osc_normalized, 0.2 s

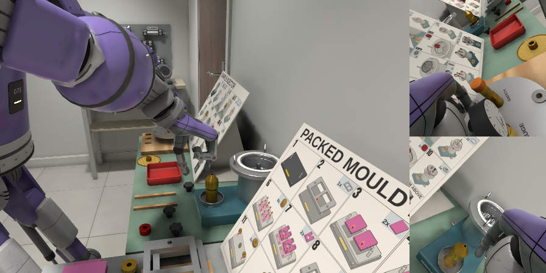R 457 -82 142, 2 1 -100, 90 43 2, 20, tips 16 22 124, 15 71 126, 7 43 74, -10 40 66. L 364 417 56, 11 3 -99, -51 86 -4, 5, tips 16 -33 107, 19 -62 109, 6 -44 63, -13 -55 121. Base. Camera 474 -617 423, 0 93 -37, 100 0 0

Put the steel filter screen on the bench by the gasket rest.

[0.233, 0.086, 0.130, 0.003, -0.003, 0.034, 0.58, 0.000, 0.000, 0.000, 0.000, 0.000, 0.000, 0.000, 0.000, 0.000, 0.000, 0.000, 0.000, 0.001, 0.000, 0.002, -0.005, -0.001, 0.000, 1.00, 0.000, 0.000, 0.000, 0.000, 0.000, 0.000, 0.000, 0.000, 0.000, 0.000, 0.000, 0.000, 0.000, 0.000, 0.000]
